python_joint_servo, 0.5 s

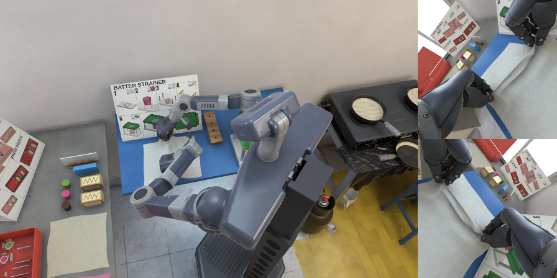R joints 37 61 -86 66 83 -51 -42, 578 -117 56, 5 -3 -100, 46 89 -1, 0, tips 14 37 126, 19 51 126, 5 50 126, -13 47 122, -28 49 110. L joints 8 61 -98 88 27 -98 111, 455 11 58, -2 4 -100, -89 -45 0, 0, tips 15 -40 126, 21 -54 127, 3 -52 126, -13 -47 122, -27 -49 110. Torso joints 622. Base. Camera -112 556 1442, 31 -47 -83, -82 -57 2
right.servo_j([0.644, 1.068, -1.494, 1.160, 1.444, -0.890, -0.731])
right.gripper.move(0.000)
right.move_thumb(0.014, 0.037, 0.126)
right.move_index(0.019, 0.051, 0.126)
right.move_middle(0.005, 0.050, 0.126)
right.move_ring(-0.013, 0.047, 0.122)
right.move_little(-0.028, 0.049, 0.110)
left.servo_j([0.135, 1.059, -1.710, 1.541, 0.473, -1.712, 1.932])
left.gripper.move(0.000)
left.move_thumb(0.015, -0.040, 0.126)
left.move_index(0.021, -0.054, 0.127)
left.move_middle(0.003, -0.052, 0.126)
left.move_ring(-0.013, -0.047, 0.122)
left.move_little(-0.027, -0.049, 0.110)
torso.move(0.622)
base.move(0.000, 0.000, 0.000)

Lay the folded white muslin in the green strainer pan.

right.servo_j([0.652, 1.097, -1.489, 1.189, 1.453, -0.912, -0.704])
right.move_thumb(0.017, 0.061, 0.117)
right.move_index(0.019, 0.037, 0.121)
right.move_middle(0.005, 0.045, 0.123)
left.servo_j([0.136, 1.080, -1.685, 1.567, 0.491, -1.745, 1.919])
left.move_thumb(0.017, -0.063, 0.117)
left.move_index(0.020, -0.042, 0.122)
left.move_middle(0.004, -0.045, 0.123)
left.move_ring(-0.013, -0.048, 0.122)
left.move_little(-0.028, -0.049, 0.110)
